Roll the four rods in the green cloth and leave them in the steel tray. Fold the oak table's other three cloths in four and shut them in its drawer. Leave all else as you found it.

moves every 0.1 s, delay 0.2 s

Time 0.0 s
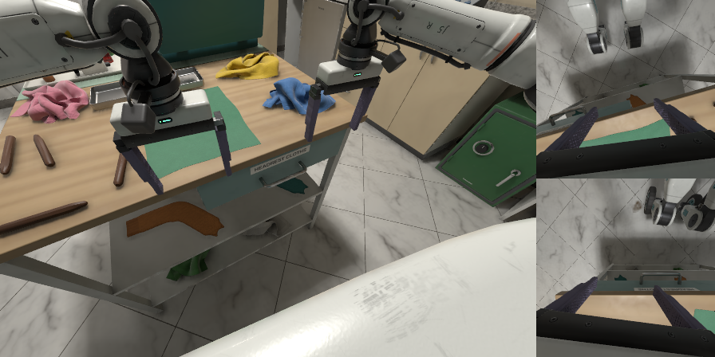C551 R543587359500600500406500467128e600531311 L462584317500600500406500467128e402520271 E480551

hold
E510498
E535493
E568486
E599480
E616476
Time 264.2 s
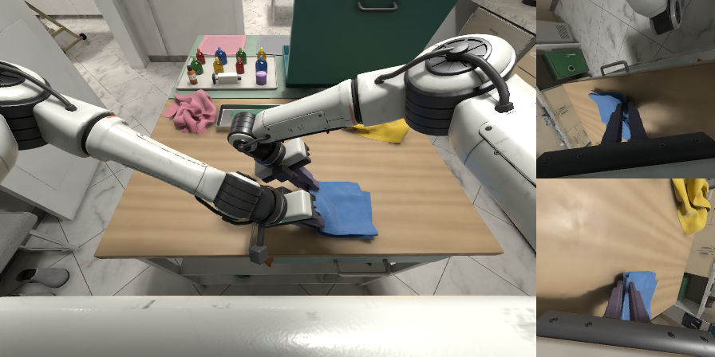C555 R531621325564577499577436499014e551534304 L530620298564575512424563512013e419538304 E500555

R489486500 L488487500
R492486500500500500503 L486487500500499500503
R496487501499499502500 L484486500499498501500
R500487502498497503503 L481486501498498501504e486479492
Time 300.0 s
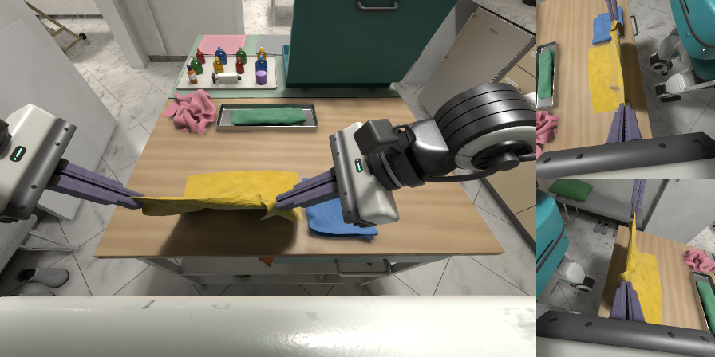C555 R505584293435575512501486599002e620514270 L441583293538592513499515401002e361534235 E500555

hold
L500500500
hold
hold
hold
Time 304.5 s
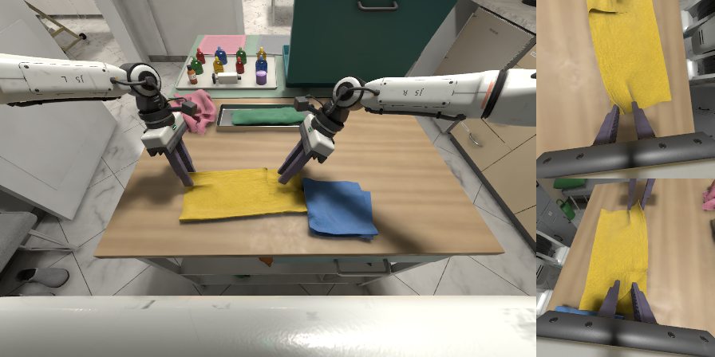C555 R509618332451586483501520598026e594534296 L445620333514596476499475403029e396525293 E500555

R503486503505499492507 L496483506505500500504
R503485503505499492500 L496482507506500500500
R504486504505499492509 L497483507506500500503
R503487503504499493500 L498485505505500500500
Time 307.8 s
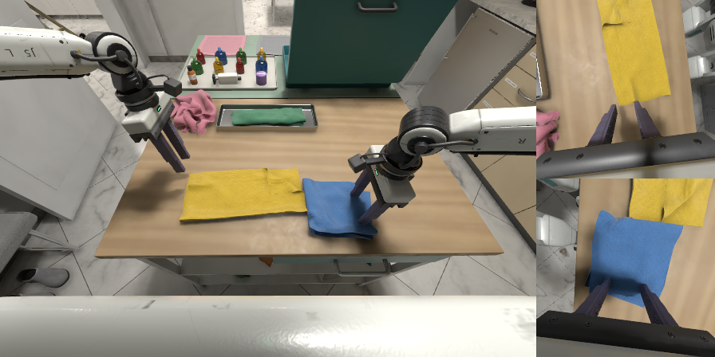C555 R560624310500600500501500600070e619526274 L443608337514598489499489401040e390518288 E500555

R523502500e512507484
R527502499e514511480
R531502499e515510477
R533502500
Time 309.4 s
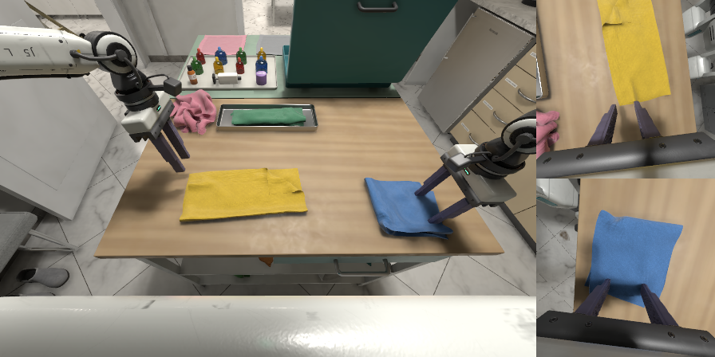C555 R607623310499600500501500600070e635534243 L443608337514598489499489401040e390518287 E500555

R497478500
R497479500
R499488500
R500496500
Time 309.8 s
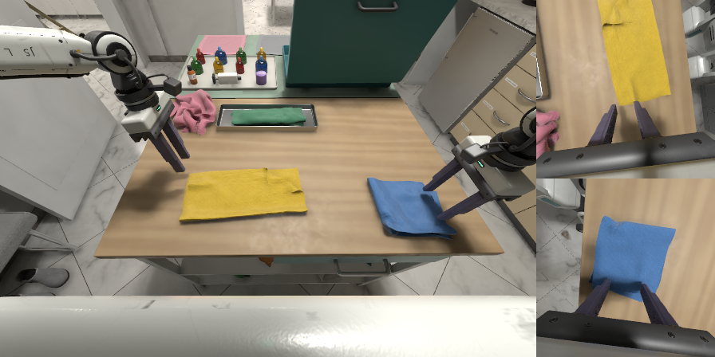C555 R607615310500600500501500600070e635533241 L443608337514598489499489401040e390518287 E500555

hold
hold
R488498503500504500500 L502500497502504500503
R476496507500507500500e495492518 L505500493503508500506
R468494509500509500500e493489524 L506499491504510500500
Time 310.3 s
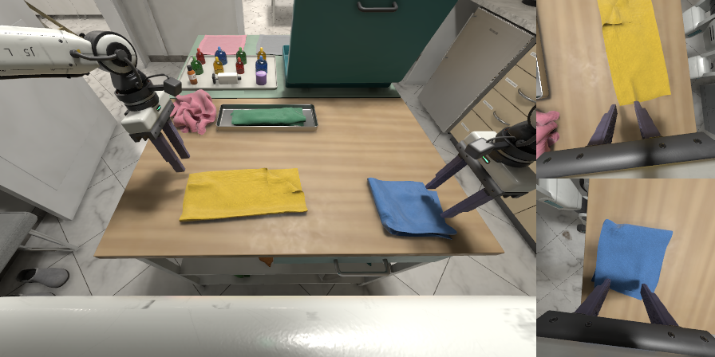C555 R607614310500600500502500600070e635533242 L443608337514598490498490401040e390518287 E500555

R465493510500511500500e491489527 L507499490505511500509
R461493510500513500500e489490529 L508499489505512500500
R458493511500514500500e486489532 L509499488505513501512
R455492513500514500500e482487535 L510499487505514501500
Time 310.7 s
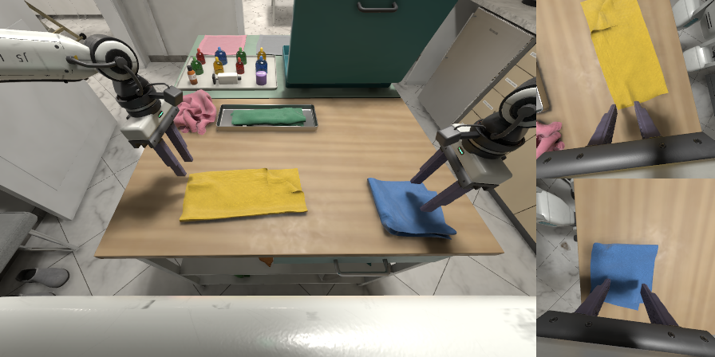C555 R592612314500600500518500598070e631528254 L446608333512599494482497402040e388516285 E500555

R453492513500515501500e479486535 L510499487506515501515
R452492513500516501500e476489535 L511499487506516501500
R452492513500516500500e473491535 L511499486505516501503
R452493512500516500500e471491533 L512499487505515502500
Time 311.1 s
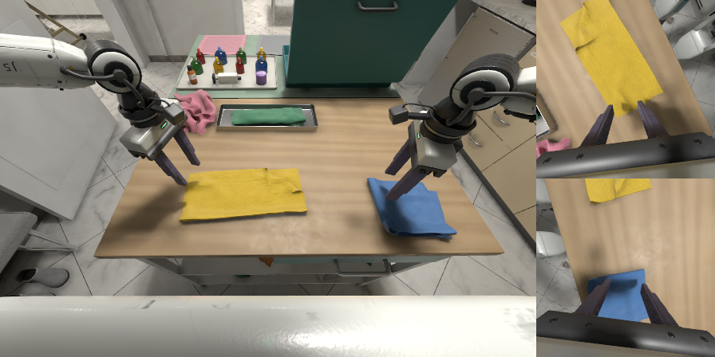C555 R572608320500600500539500592070e622522270 L450607327510599501461505408055e387514283 E500555

R452494512501516501500e469490530 L512500489505515502503
R453496512501516501500e468493528 L512500490505516502500
R455497510500515500500 L513500491505515502500
R456499509500515500500 L514500492505515503500
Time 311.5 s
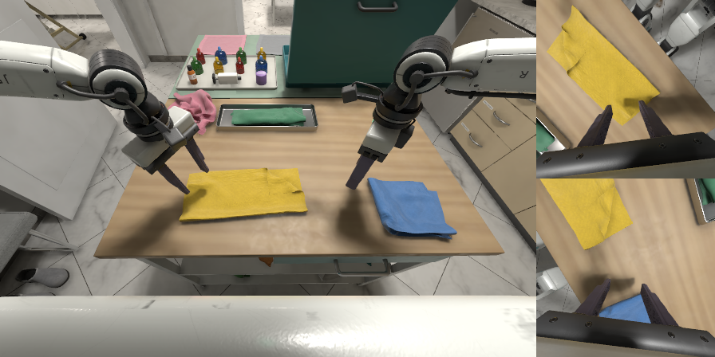C555 R551605326500600500561500580070e607519285 L455607322508599507440510421061e388513284 E500555

R456500508501516501500 L515501493504516504504
R455502508501517501500 L517502494504516504500
R455504508500517501500 L518503494504516504500
R455505508500517500500e459500515 L519504495504517504500
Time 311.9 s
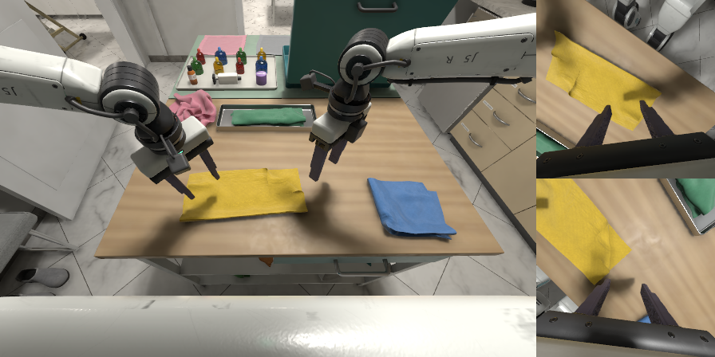C555 R531605330500600500578500563070e591519295 L461607318505599512422512439065e393511287 E500555

R455506507501517500500 L520504496504517504500e522494512
R456507507501517501500 L520505495504516505500
R457508507501517501500 L521506495503516505504
R458509507501516500500 L521507496503516505500
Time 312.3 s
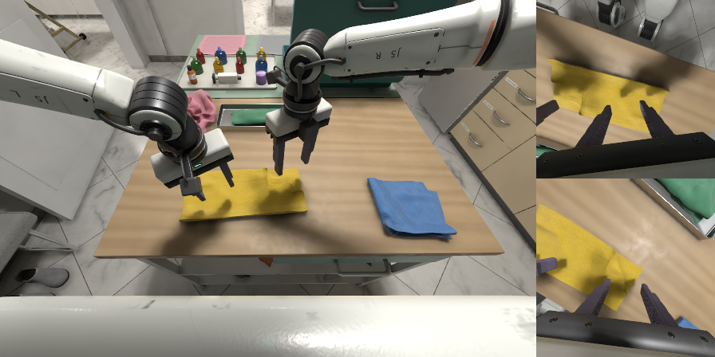C555 R511607333501600500592500540070e573520301 L470609316503598518408510461065e404508293 E500555

R459510506500515500500 L519508497503515505506
R464510505500514501500 L517508497502513504500
R471511504501511501500 L515508498502511503500
R479511503501508500500 L511509498502507502500
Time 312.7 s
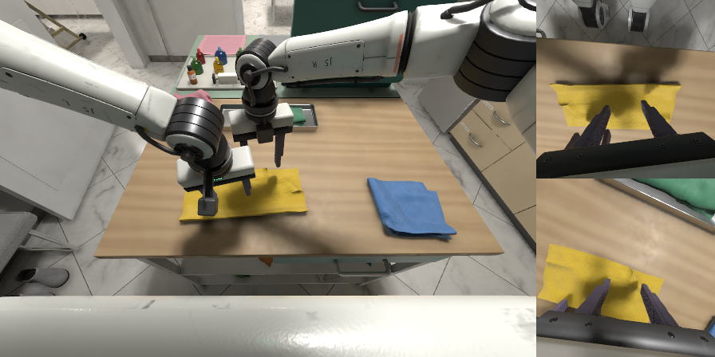C555 R492611336501600499599500516070e555525304 L479612314500598522401503485071e415509298 E500555

R485511502501505500500 L507509499501504502500
R491512501 L504510500500502501500
R496514500 L502512500
R498514501 L501513500
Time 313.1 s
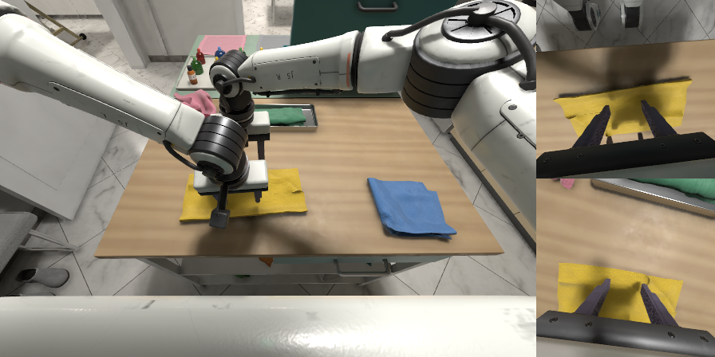C555 R484616338500600500600500505070e547529303 L483616313498597524400500494071e421511300 E500555

R498514500 L501514500
R499513500 L501512500
R499510500 L501510500
R499506500
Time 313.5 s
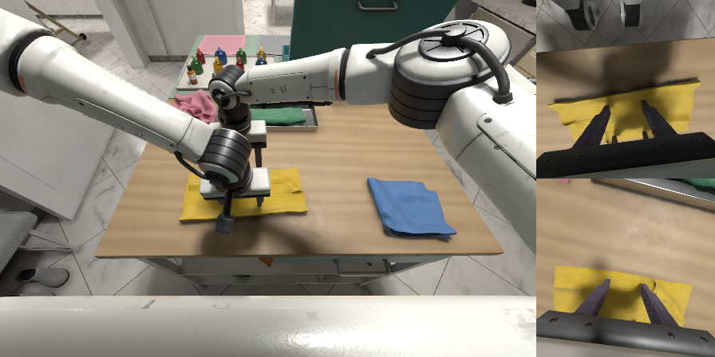C555 R483623338500600500600500505070e545533303 L484622313498597524400500495071e422515302 E500555

hold
L500502500
hold
R500503500499500500490 L500502500500500500490
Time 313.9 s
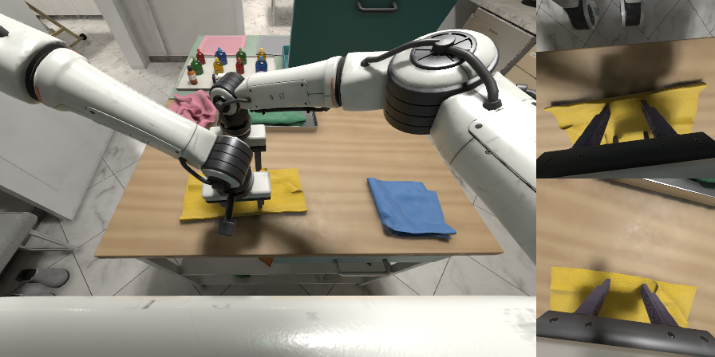C555 R483624338500600501600500505070e545533303 L484624314499597524400500495071e423516303 E500555

R500503500499500500490 L500502500500500500490
R500503500500500500490 L500502500500500500490
hold
R501503499500500500503
hold
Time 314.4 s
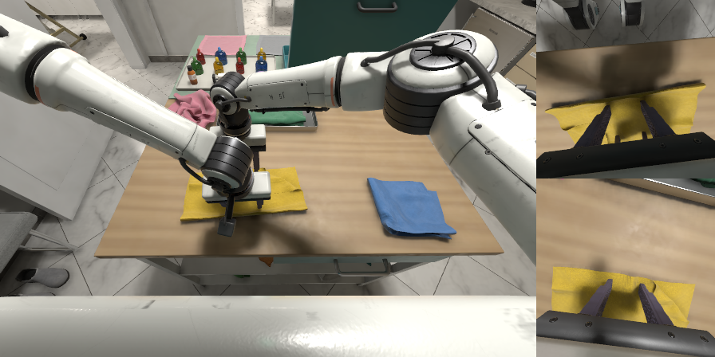C555 R482624338500600501600500505060e545533303 L484624314499597525400500495061e423516303 E500555

hold
hold
R500503500499500500490 L499502500499500500490
L499502500499500500490
L500502500500500500490
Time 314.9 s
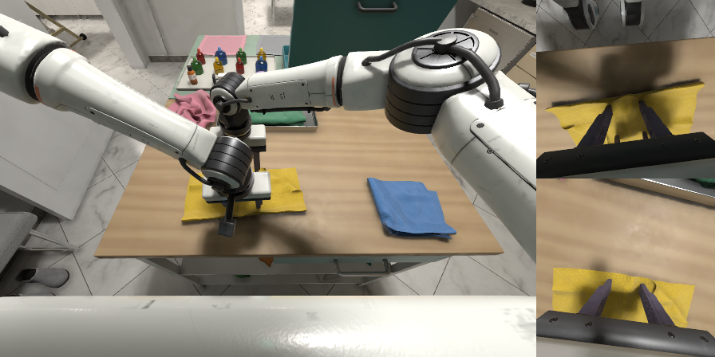C555 R482624338500600501600500505063e545533303 L484624314499597525400500495061e423516302 E500555

hold
hold
hold
R501503499499500500490 L499502500500500500490
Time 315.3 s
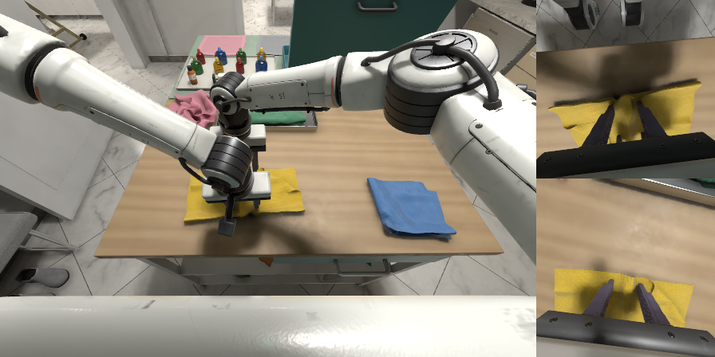C555 R482624338500600500600500505053e545533303 L484623314499597524400500495052e423516303 E500555

R501503499499500500490 L499502500500500500490
L499502500499500500503
hold
R500503499500500500490 L499502500500500501492
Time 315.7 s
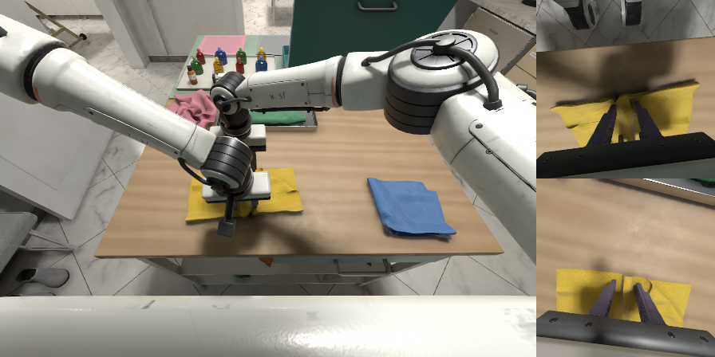C555 R482624338500600500600500505044e545533303 L484623314499597525400500495042e422516302 E500555

R500503499500500500490
L499502500500500500492
hold
hold
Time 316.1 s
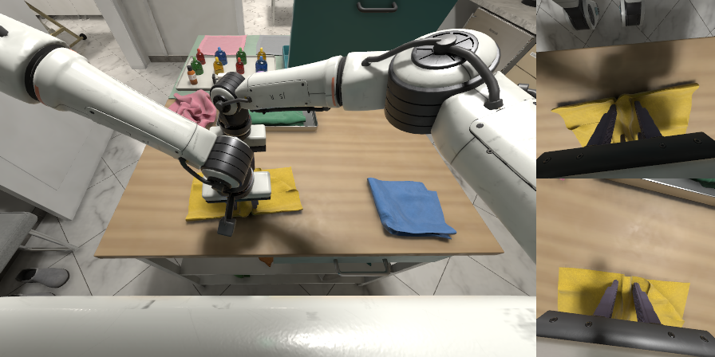C555 R482624338500600501600500505034e545533303 L484623314499597525400500495034e422516302 E500555

hold
R501503500499500500490 L499502499499500501490
R501503500499500500490 L499502499499500501490
R501503500500500500490 L499502500500500500490
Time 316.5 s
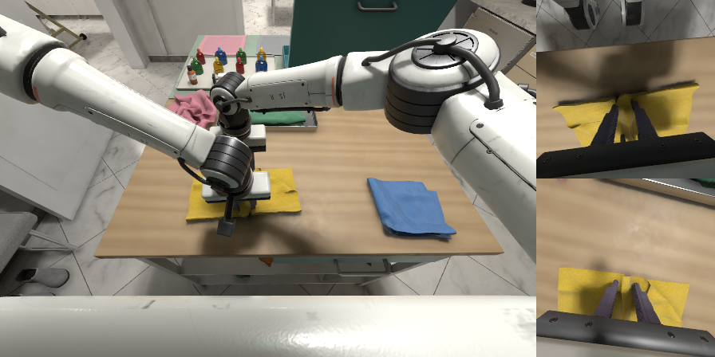C555 R482624338500600500600500505034e545533303 L484623313499597524400500495034e422516302 E500555

hold
hold
R500503499499500499503
hold
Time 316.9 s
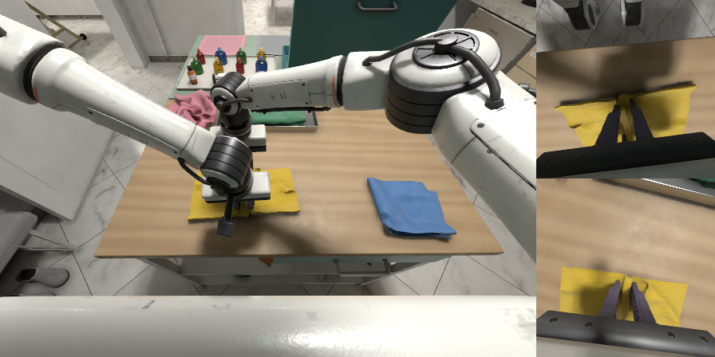C555 R482624338499600501600500505024e545533304 L484623314499597525400500495024e422516302 E500555

L499502500500500500503
Le503498500
hold
hold
